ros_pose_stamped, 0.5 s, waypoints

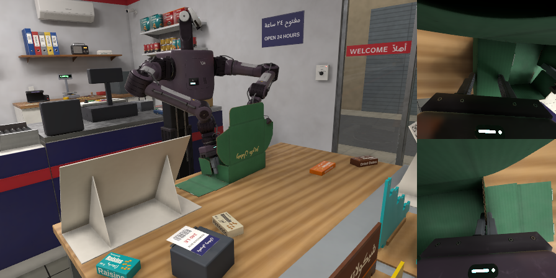R 459 -187 42, 30 0 -95, 0 -100 0, 2. L 442 50 93, 1 -24 -97, 2 -97 24, 53. Base. Camera 1309 -962 493, -73 63 -25, 66 75 -5
right_pose: {position: {x: 0.4592, y: -0.1870, z: 0.0421}, orientation: {x: 0.989, y: 0.001, z: 0.150, w: 0.002}}
right_gripper: {position: 0.0023}
left_pose: {position: {x: 0.4418, y: 0.0502, z: 0.0927}, orientation: {x: 0.993, y: 0.011, z: 0.004, w: 0.120}}
left_gripper: {position: 0.0526}
base: {forward: 0.0000, left: 0.0000, turn_left: 0.000}

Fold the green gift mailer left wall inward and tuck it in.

right_pose: {position: {x: 0.4591, y: -0.1869, z: 0.0381}, orientation: {x: 0.990, y: 0.005, z: 0.144, w: 0.004}}
right_gripper: {position: 0.0004}
left_pose: {position: {x: 0.4409, y: 0.0503, z: 0.0753}, orientation: {x: 0.999, y: 0.010, z: 0.000, w: 0.045}}
left_gripper: {position: 0.0515}
